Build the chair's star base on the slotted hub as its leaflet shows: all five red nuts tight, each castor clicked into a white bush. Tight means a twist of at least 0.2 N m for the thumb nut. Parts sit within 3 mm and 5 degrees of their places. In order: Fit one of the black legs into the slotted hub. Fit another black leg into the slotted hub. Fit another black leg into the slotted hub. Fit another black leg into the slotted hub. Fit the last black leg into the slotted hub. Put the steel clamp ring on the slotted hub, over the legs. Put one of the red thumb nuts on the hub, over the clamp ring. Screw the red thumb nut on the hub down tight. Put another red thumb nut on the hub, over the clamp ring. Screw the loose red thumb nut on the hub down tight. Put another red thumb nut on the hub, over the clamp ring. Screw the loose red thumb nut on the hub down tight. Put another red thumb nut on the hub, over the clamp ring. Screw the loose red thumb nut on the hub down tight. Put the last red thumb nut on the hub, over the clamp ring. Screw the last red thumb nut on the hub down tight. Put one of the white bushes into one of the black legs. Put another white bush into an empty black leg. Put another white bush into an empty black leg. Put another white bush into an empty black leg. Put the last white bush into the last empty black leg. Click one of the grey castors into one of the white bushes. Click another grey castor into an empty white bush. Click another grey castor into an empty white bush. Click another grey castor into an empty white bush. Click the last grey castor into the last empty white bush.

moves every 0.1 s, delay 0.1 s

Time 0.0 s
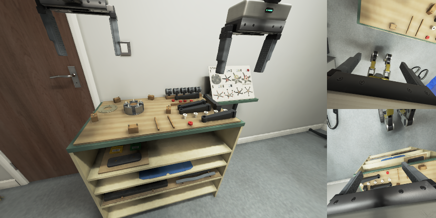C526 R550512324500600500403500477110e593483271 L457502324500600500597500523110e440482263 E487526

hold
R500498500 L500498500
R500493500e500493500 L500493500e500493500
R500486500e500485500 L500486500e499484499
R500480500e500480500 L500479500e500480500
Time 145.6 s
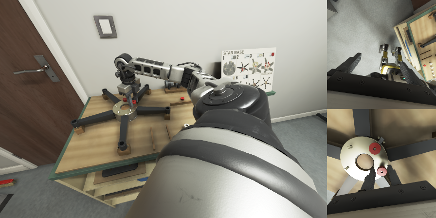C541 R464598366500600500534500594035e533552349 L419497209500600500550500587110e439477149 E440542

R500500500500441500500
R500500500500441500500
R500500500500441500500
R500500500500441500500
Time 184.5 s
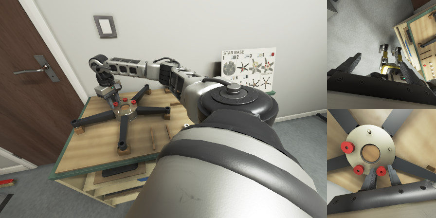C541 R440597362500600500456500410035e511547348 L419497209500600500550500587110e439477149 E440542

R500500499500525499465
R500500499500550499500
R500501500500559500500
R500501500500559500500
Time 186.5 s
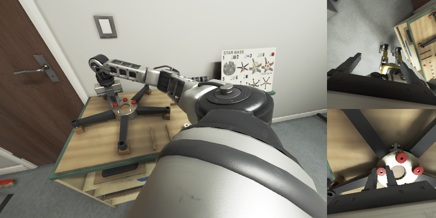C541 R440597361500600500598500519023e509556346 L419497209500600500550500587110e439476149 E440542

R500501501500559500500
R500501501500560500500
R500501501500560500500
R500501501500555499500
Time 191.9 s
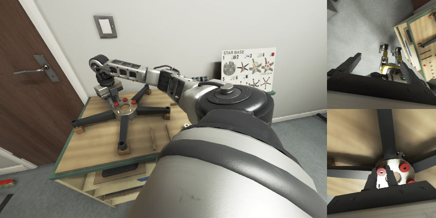C541 R440598362500600500580500560024e510554346 L419497209500600500550500587110e439476149 E440542

R500500500500559499500
R500500500500559500500
R500500500500559500500
R500500500500559500500
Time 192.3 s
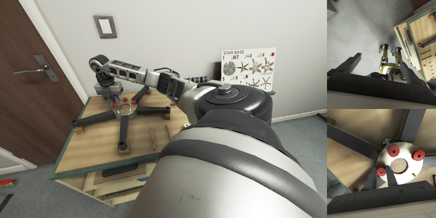C541 R440598362500600500597500475024e509557345 L419497209500600500550500587110e439476149 E440542

R500500500500559500500
R500500500500555500500
R500500500500535500500
R500500500500508500511
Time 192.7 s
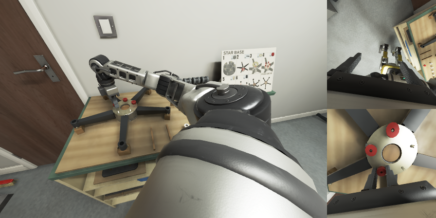C541 R440598362500600500548500412024e509559344 L419497209500600500550500587110e439476149 E440542

R500499500500477500500
R500499500500453500500
R500500500500443500500
R500500500500441500500
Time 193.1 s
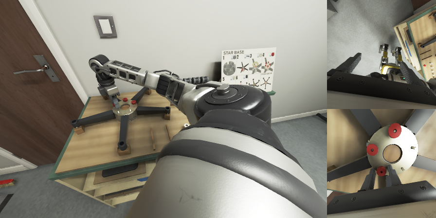C541 R441597362500600500580500440035e509557345 L419497209500600500550500587110e439477149 E440542

R500500500500441500500
R500499500500441500500
R500500500500441500500
R500500500500441500500
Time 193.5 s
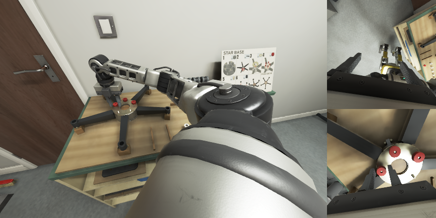C541 R440597361500600500597500525035e510554346 L419497209500600500550500587110e439476149 E440542

R500500500500441500500
R500500500500440500500
R500500500500440500500
R500500501500441500500
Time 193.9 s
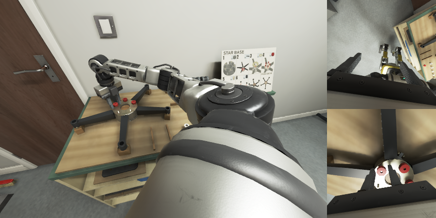C541 R440597361500600500540500591035e510552347 L419497209500600500550500587110e439477149 E440542

R500500500499441500500
R500500500499441500500
R500500500500441500500
R500500500500441500500
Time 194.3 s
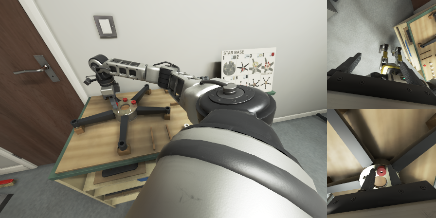C541 R440597362501600500454500589035e511550347 L419497209500600500550500587110e439476149 E440542

R500500500500441500500
R500500500500441500500
R500500500499441500500
R500500500499441500500
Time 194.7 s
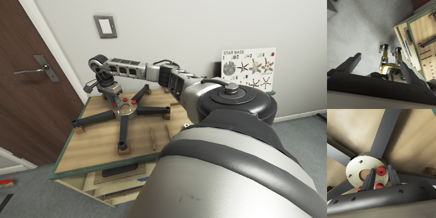C541 R440598362500600500405500530035e511549348 L419497209500600500550500587110e439476149 E440542

R500500500500441500500
R500499500500441500500
R500500500500441500500
R500500500500445500500
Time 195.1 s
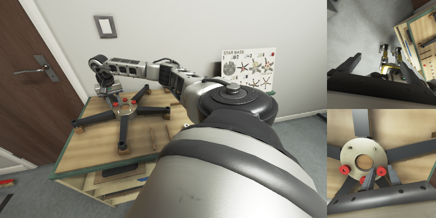C541 R440597361500600500417500445035e511547348 L419497209500600500550500587110e439476149 E440542

R500500500500466500500
R500500500500488500500
hold
hold
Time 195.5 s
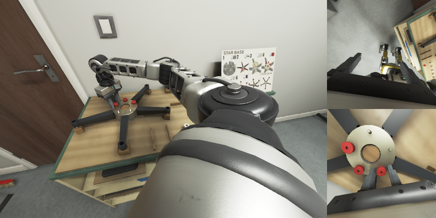C541 R440598361500600500456500410035e511547348 L419497209500600500550500587110e439476149 E440542

R500500500500523500465
R500500500500546500500
R500500500500554500500
R500500500500554500500
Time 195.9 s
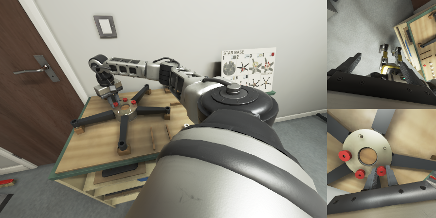C541 R440597361500600500429500430025e511547348 L419497209500600500550500587110e439476149 E440542

R500500500500554500500
R500500500500554500500
R500500500500554500500e499508498
R500500500500554500500
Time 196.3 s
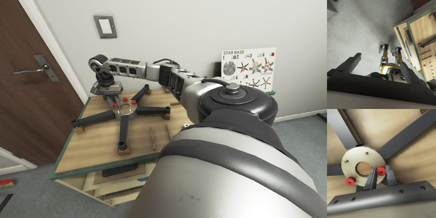C541 R440598361500600500401500514025e511549347 L419497209500600500550500587110e439477149 E440542

R500500500500554500500
R500500500500554500500
R500500500500554500500
R500500500500554500500
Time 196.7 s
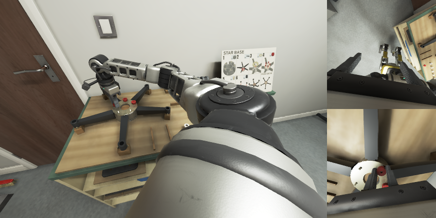C541 R440597361500600500435500576025e511551347 L419497209500600500550500587110e439476149 E440542

R500500500500554500500
R500500500500554500500
R500500500500555500500
R500500500500555500500
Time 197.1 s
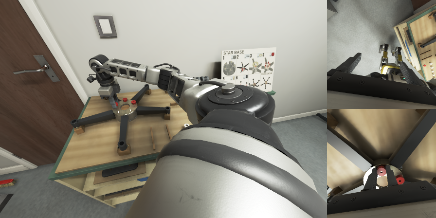C541 R440598362500600500510500599025e510552347 L419497209500600500550500587110e439476149 E440542

R500499500500554500500
R500499500500552499500
R500499500500542499500
R500499500500531500500
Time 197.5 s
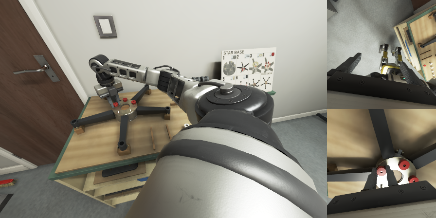C541 R440598361500600500584500554025e510554346 L420497209500600500550500587110e439476149 E440542

R500499500500526500500
R500499500500525500500
R500499500500525500500
R500499500500525500500
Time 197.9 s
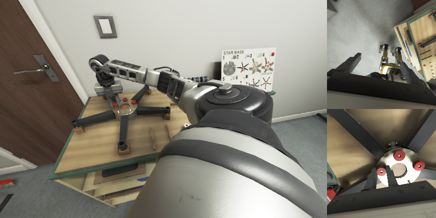C541 R440598361500600500599500517025e510555346 L419497209500600500550500587110e439476149 E440542

R500499500500525500500
R500499500500525500500
R500499500500525500500
R500499500500525500500
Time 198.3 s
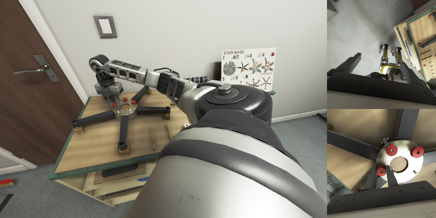C541 R440598361500600500598500479025e510556345 L419497209500600500550500587110e439476149 E440542

R500499500500525500500
R500499500500525500500
R500499500500525500500
R500499500500525499500
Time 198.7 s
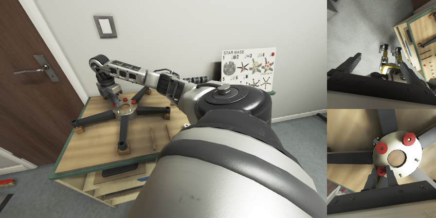C541 R440598361500600500585500448025e509557345 L419497209500600500550500587110e439476149 E440542

R500499500500526499500
R500499500500526500500
R500499500500525500500
R500499500500524500500
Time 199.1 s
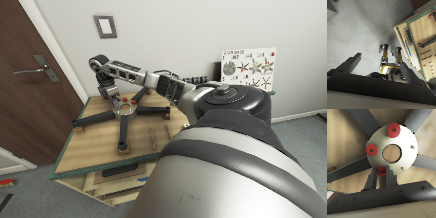C541 R440598362500600500560500420025e509558345 L419497209500600500550500587110e439476149 E440542

R500499500500515500500
R500499500500505500500
R500500500500501500500
hold
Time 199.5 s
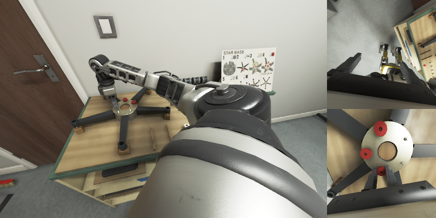C541 R441598361500600500540500408024e509559344 L419497209500600500550500587110e439476149 E440542

R500500500500496500511
R499499500500476500500
R500500500500454500500
R501500500500444500500
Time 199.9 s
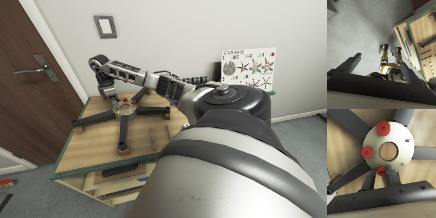C541 R440597361500600500561500421035e509557345 L419497209500600500550500587110e439476149 E440542

R500500500500443500500
R499500500500443500500
R500500500500442500500
R501500500500442500500
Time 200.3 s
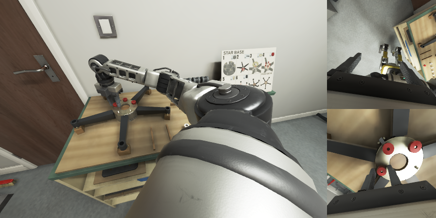C541 R440597361500600500600500495035e510555346 L419497209500600500550500587110e439476149 E440542

R500500500500447500500
R499500500500467500500
R500500500500488500500
hold
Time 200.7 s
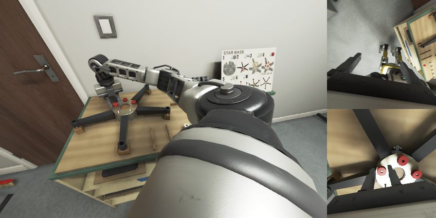C541 R440597362500600500585500553035e510553346 L419497209500600500550500587110e439476149 E440542

hold
R500500500500511500465
R500500500500522500500
R500500500500525500500
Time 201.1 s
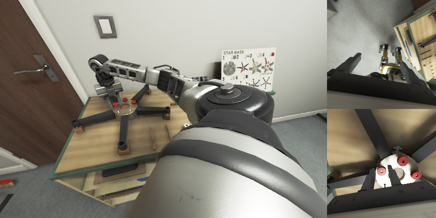C541 R440597362500600500587500550030e510553346 L419497209500600500550500587110e439476149 E440542

R500500500500525500500
R500500500500525500500
R500500500500525500500
R500500500500519500500
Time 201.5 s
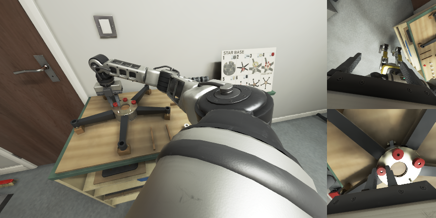C541 R440597362500600500599500515023e510554346 L419497209500600500550500587110e439476149 E440542

R500500500500496500500
hold
hold
hold
